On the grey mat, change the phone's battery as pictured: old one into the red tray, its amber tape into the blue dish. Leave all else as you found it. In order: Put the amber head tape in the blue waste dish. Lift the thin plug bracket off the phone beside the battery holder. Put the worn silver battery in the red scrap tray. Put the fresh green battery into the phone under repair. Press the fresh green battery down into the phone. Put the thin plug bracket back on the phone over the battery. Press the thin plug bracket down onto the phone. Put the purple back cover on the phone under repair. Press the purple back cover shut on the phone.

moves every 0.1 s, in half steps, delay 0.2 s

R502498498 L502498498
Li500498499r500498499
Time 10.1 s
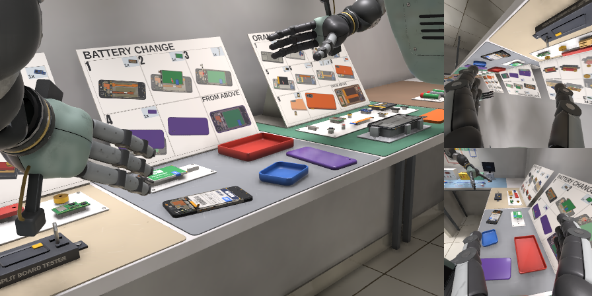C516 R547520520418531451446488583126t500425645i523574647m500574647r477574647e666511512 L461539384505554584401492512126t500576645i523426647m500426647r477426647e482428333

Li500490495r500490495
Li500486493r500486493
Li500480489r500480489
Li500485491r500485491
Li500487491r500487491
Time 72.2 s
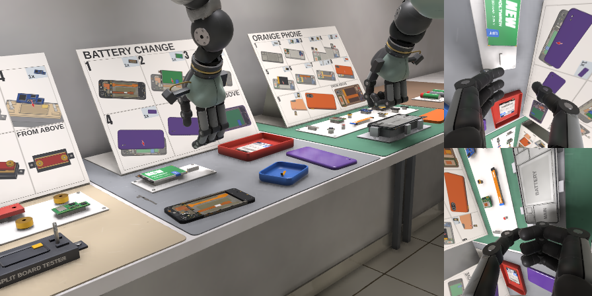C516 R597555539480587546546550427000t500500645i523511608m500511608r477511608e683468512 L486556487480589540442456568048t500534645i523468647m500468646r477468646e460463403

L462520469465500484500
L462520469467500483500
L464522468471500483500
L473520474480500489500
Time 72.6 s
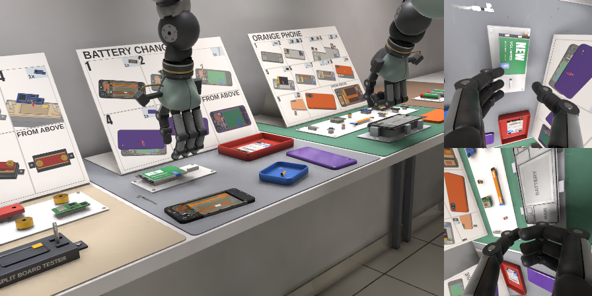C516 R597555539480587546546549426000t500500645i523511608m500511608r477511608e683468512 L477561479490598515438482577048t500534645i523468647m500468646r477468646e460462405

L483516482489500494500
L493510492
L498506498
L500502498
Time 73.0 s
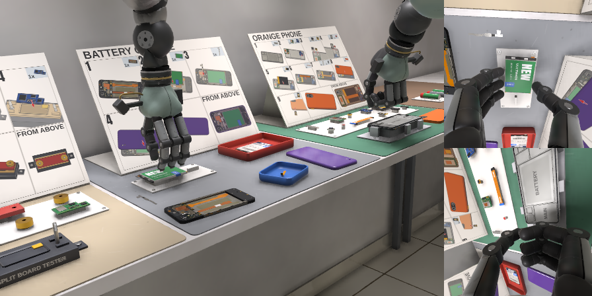C516 R597555539480587546546549426000t500500645i523511608m500511608r477511608e683468512 L471566473500600500438500578048t500534645i523468647m500468646r477468646e462463408

L500500498
hold
hold
hold
hold
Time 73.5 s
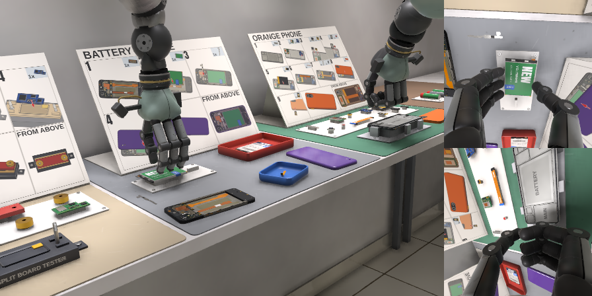C516 R597555539480587546546550426000t500500645i523511608m500511608r477511608e683468512 L470567473500600500438500578048t500534645i523468647m500468646r477468646e462464408

hold
hold
L502500500
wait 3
L501506496
L503514497
L502516498
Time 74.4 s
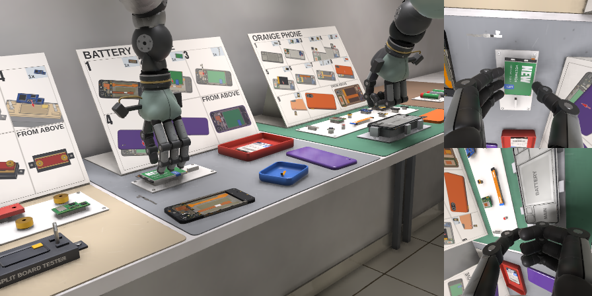C516 R597555539480587546546549426000t500500645i523511608m500511608r477511608e683468512 L471567474500600500438500578048t500534645i523468647m500468646r477468646e462464408

L502512498
L500506498
hold
hold
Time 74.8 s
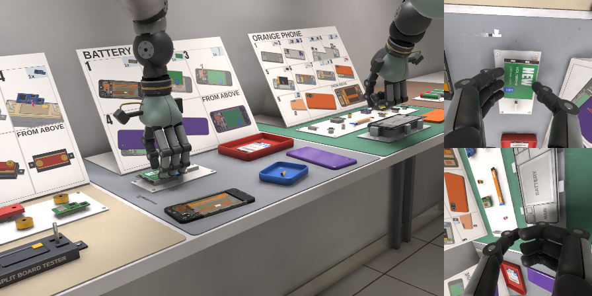C516 R597555539480587546546549426000t500500645i523511608m500511608r477511608e683468512 L471570474500600500438500578048t500534645i523468647m500468646r477468646e462466409

L500500498t500499500i500502500m500501500r500501500
Lt500495500i500505500m500504500r500504500
hold
Li500499500m500504500r500499500
Lt500495500i500498500m500504500
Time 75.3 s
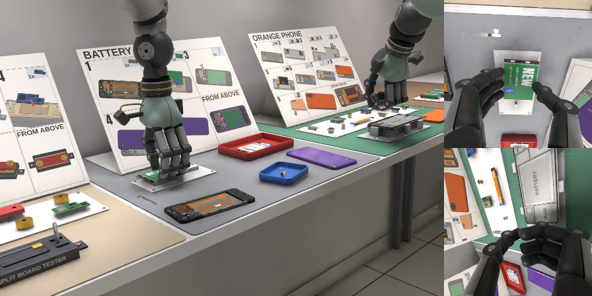C516 R597555539480587546546550427000t500500645i523511608m500511608r477511608e683468512 L471570474500600500438500578047t500533645i523469647m500469646r477468646e463466409

Lt500495500m500504500
Lt500500501m500505500
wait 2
Lt500498499m500501500
Lt500492498i500504499m500503499r500503500
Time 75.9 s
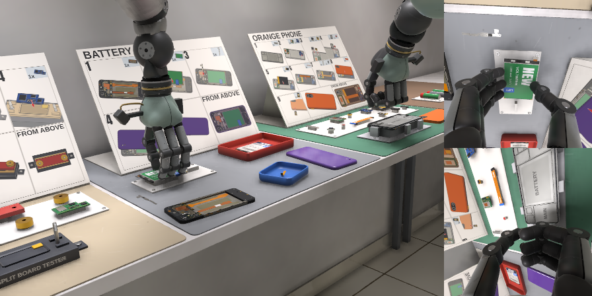C516 R598555539480587546546550427000t500500645i523511608m500511608r477511608e683468512 L471570474500600500438500578040t500531646i523469647m500473647r477468646e463466409

Lt500486496i500507499m500506499r500506500
Lt500482494i500509498m500509498r500508499
hold
Lt500483495
hold
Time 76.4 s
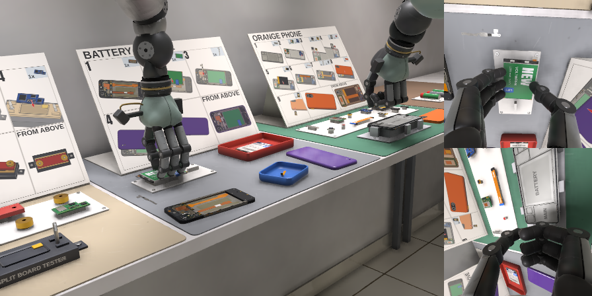C516 R597555539480587546546549426000t500500645i523511608m500511608r477511608e683468512 L471570474500600500438500578040t500529645i523471646m500471647r477471646e463466409

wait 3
L501502496502502500500
L501500496
L501496496500500500500
L500488498
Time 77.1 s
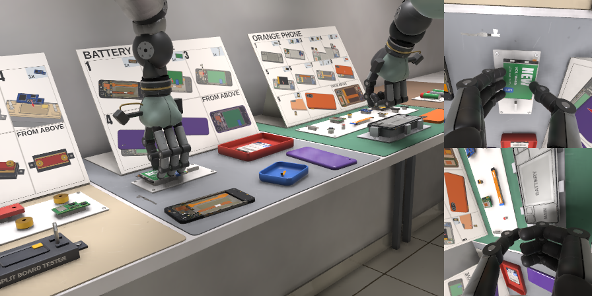C516 R597555539480587546546550427000t500500645i523511608m500511608r477511608e683468512 L471570474500600500438500579040t500529645i523471646m500471647r477471646e462466409

L500472500
L500462498
L503474497
L503490497
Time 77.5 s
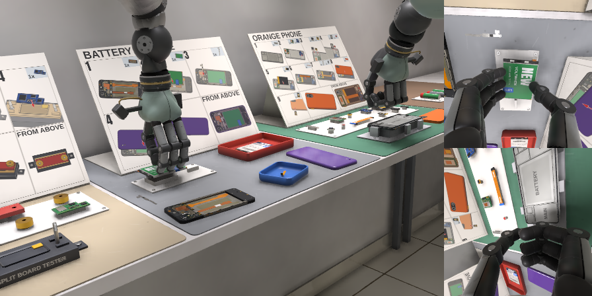C516 R597555539480587546546549426000t500500645i523511608m500511608r477511608e683468512 L471566474500600500438500579040t500529645i523471646m500471647r477471646e462464408

hold
hold
L512492482510502508500
L524486464523502517500e477492438
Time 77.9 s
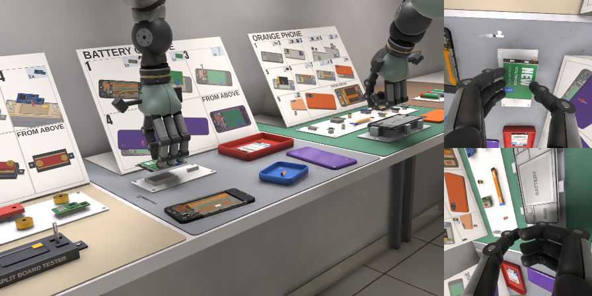C516 R597555539480587546546550427000t500500645i523511608m500511608r477511608e683468512 L471564474500600500438500579040t500529645i523471646m500471647r477471646e462463408

L527484461528502521500e477494429
L526486465530502521500e483500437
L526488465529502519500
L531490462527502518500
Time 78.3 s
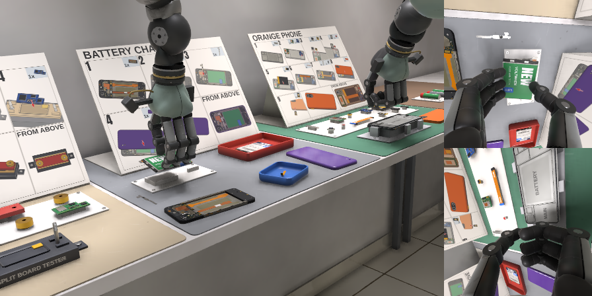C516 R597555539480587546546550427000t500500645i523511608m500511608r477511608e683468512 L475562469489599514440483578040t500529645i523471646m500471647r477471646e458462397

L543498444518504512500
L555504428507504506500
L554512430493504496500
L546518440482504490500
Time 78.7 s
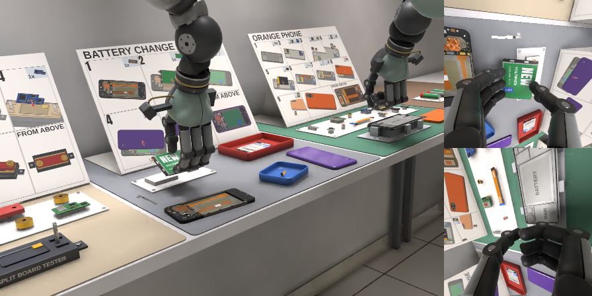C516 R597555539480587546546549426000t500500645i523511608m500511608r477511608e683468512 L482560460477592532445461574040t500529645i523471646m500471647r477471646e456463384

L535520454475504484500e500496518
L525518469471502481500
L520514476470502479500
L520512476472502479500
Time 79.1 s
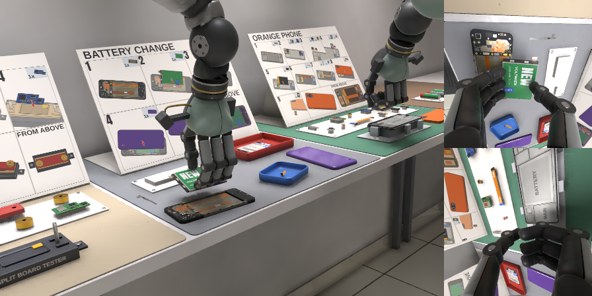C516 R597555539480587546546549426000t500500645i523511608m500511608r477511608e683468512 L493564446486597520445476580040t500528645i523471646m500471647r477471646e456465383

L520512474479502485500
L518512473486500491500
L512510482
L506508493
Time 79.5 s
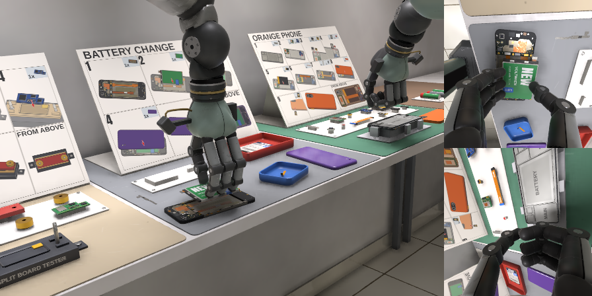C516 R597555539480587546546549426000t500500645i523511608m500511608r477511608e683468512 L497567441498600503444497583040t500528645i523471646m500471647r477471646e456465388

L502506498
L500504500
L500502498
L500500498
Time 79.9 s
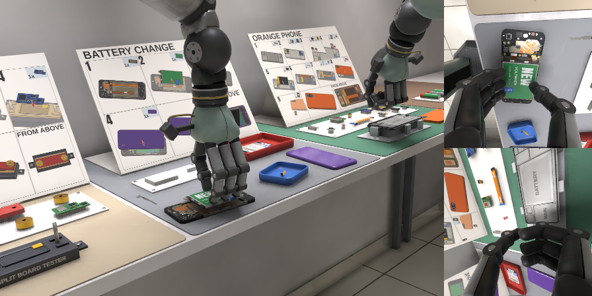C516 R597555539480587546546550427000t500500645i523511608m500511608r477511608e683468512 L498570439500600500444500583040t500528645i523471646m500471647r477471646e457466389

L500500498
hold
hold
hold
hold
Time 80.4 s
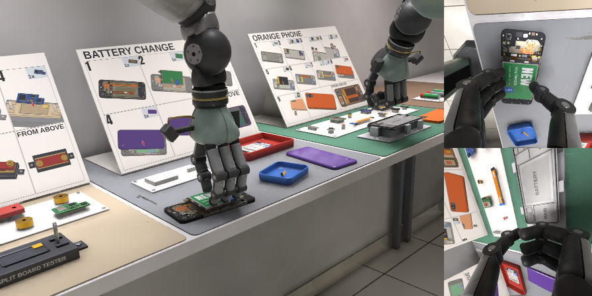C516 R597555539480587546546550427000t500500645i523511608m500511608r477511608e683468512 L498570439500600500444500583040t500528645i523471646m500471647r477471646e457466389

L500502498498500500500
L500506498
L500508498
L500508498500502498500
hold
L500500498
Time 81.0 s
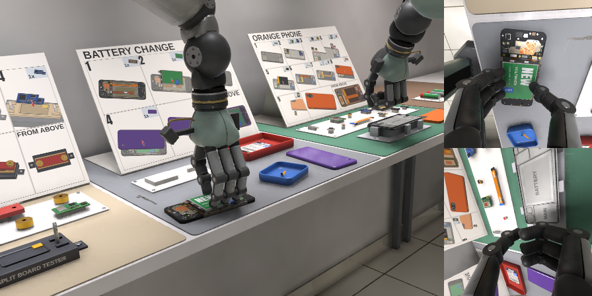C516 R597555539480587546546549426000t500500645i523511608m500511608r477511608e683468512 L498572439501600499444501583040t500528645i523471646m500471647r477471646e457467389

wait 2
Lt500485496i500506499m500509498r500505499
Lt500493498i500502500m500504499r500501500
Lt500503500i500498500m500498500r500498500
Lt500506500i500496500m500496500r500497500
Lt500507500r500496500
Lt500508500m500496500
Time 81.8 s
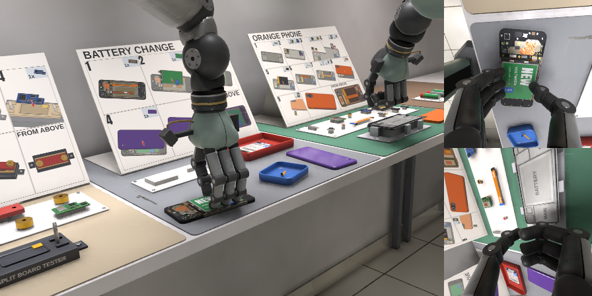C516 R597555539480587546546549426000t500500645i523511608m500511608r477511608e683468512 L498572439501600499445501583040t500528645i523470646m500470647r477470646e457467389

Lm500498500r500499500
Lt500505500
Lm500501500
L500496498t500499500
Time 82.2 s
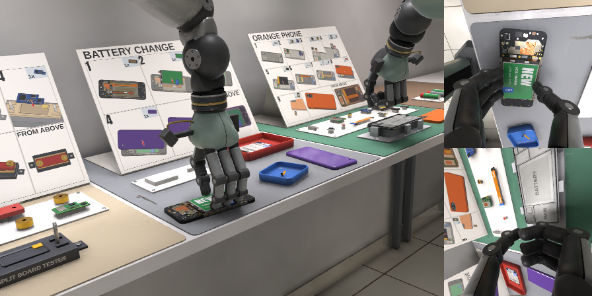C516 R597555539480587546546550427000t500500645i523511608m500511608r477511608e683468512 L498572439501600499445501583051t500535645i523467646m500467647r477467646e457467389

L503492495498500500500
L505488487
L511490476496500499500
L518494463493500496500t500499500
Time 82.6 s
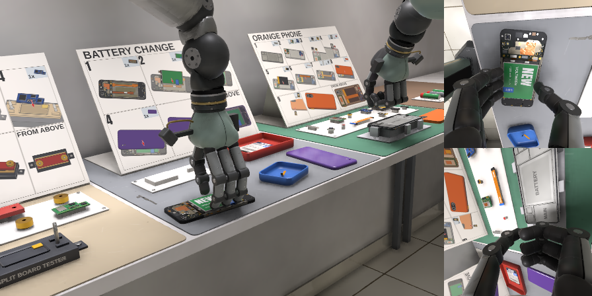C516 R597555539480587546546550427000t500500645i523511608m500511608r477511608e683468512 L498572439502600498445502583052t500536645i523467646m500467647r477467646e457467389

L517502467493500496500
L511510478497500497500
L504514491e501500504
L501516494e502500509
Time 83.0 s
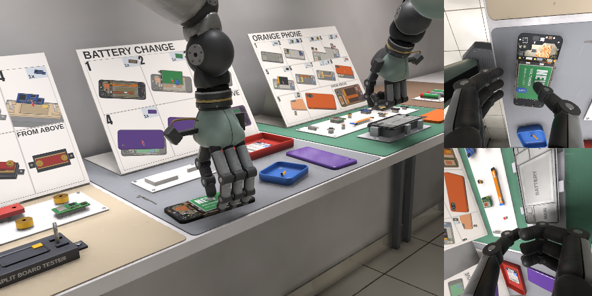C516 R597555539480587546546550427000t500500645i523511608m500511608r477511608e683468512 L502571432504600494445507583050t500536645i523467646m500467647r477467646e456467387

L501512494t500499501e503506507
L501500494
L501488494
L501480496
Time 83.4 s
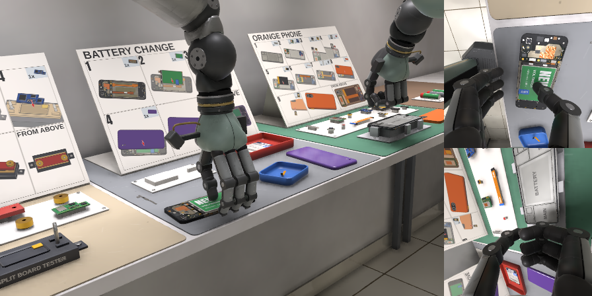C516 R598555539480587546546550427000t500500645i523511608m500511608r477511608e683468512 L502572432503600496445505583050t500535644i523467646m500467647r477467646e456467387

L500480498
L500488498
hold
L500498500
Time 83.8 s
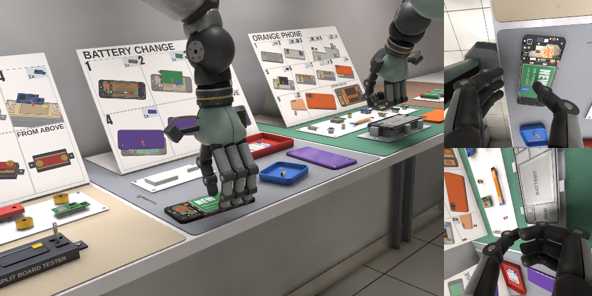C516 R597555539480587546546549426000t500500645i523511608m500511608r477511608e683468512 L502569431504600494445507583050t500535645i523467646m500467647r477467646e456465386

hold
hold
hold
L480488508510498508500
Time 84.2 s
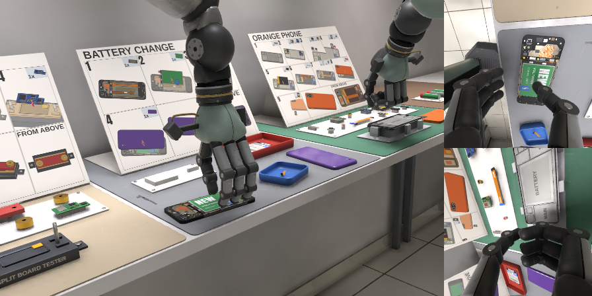C516 R597555539480587546546550427000t500500645i523511608m500511608r477511608e683468512 L502568431504600494445507583050t500535645i523467646m500467647r477467646e456465386

L457478519521496517500
L451474520526494520500
L451478520528494521500
L450482522528494522500
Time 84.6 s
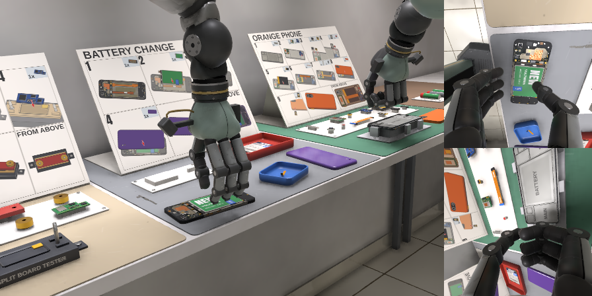C516 R597555539480587546546549426000t500500645i523511608m500511608r477511608e683468512 L499567433500600499444501583049t500535645i523467646m500467647r477467646e456464383

L448488523522494521500
L440500530510494510500
L431510534498494498500
L438516529487494487500e499492522
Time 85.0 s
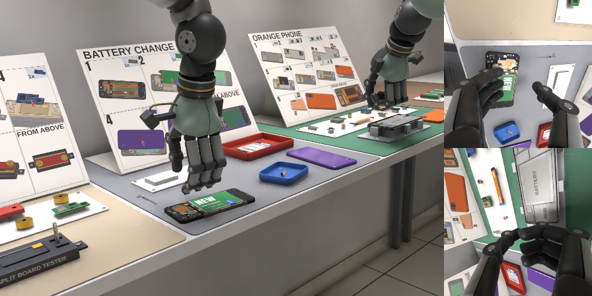C516 R597555538480587546546550427000t500500645i523511608m500511608r477511608e683468512 L485562439482596520442473577049t500535645i523467646m500467647r477467646e455463374

L454520523480494481500
L463522519476496478500
L468522517478496477500
L477518511487498485500
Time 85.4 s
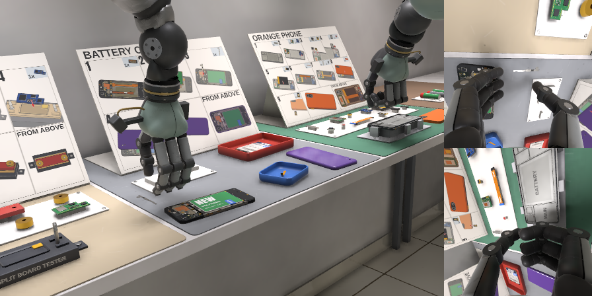C516 R597555539480587546546549426000t500500645i523511608m500511608r477511608e683468512 L472566445488599511437484576049t500535645i523467646m500467647r477467646e455462377

L489516504495498495500
L496512499
L500506498500500500500
L500502498
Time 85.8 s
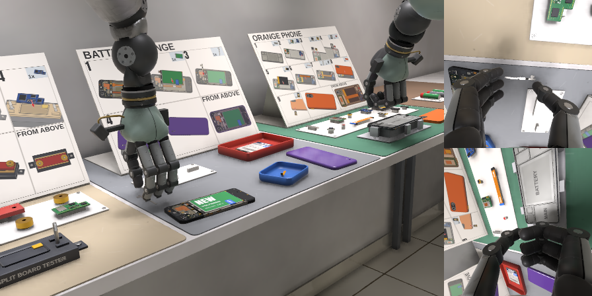C516 R597555539480587546546549426000t500500645i523511608m500511608r477511608e683468512 L467570448500600500435500576049t500535645i523467646m500467647r477467646e456464385

hold
hold
hold
hold
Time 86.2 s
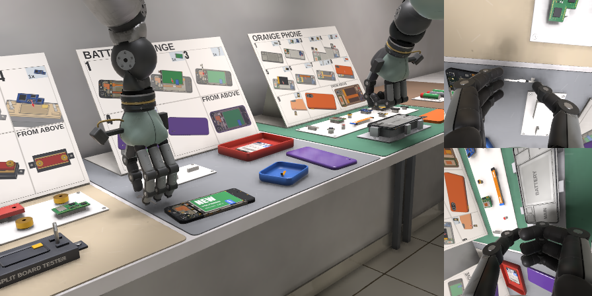C516 R597555539480587546546550427000t500500645i523511608m500511608r477511608e683468512 L467572448500600500435500576049t500535645i523467646m500467647r477467646e456464385

L502504500
L502508502
L502510502500502500500
L502508500
hold
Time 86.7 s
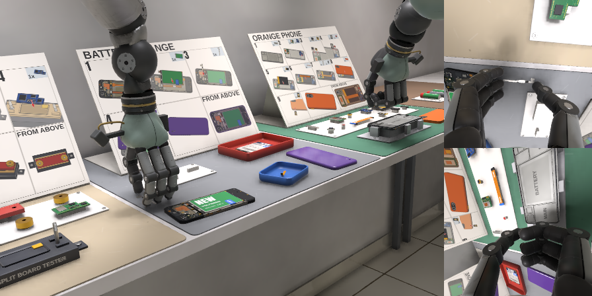C516 R597555539480587546546550427000t500500645i523511608m500511608r477511608e683468512 L467573448500600500435500576049t500535645i523467646m500467647r477467646e456465386

hold
Lt500496500i500503500m500503500r500503500
Lt500495500i500505500m500505500r500505500
Lt500495500
Lt500499499i500500501m500501500r500500501
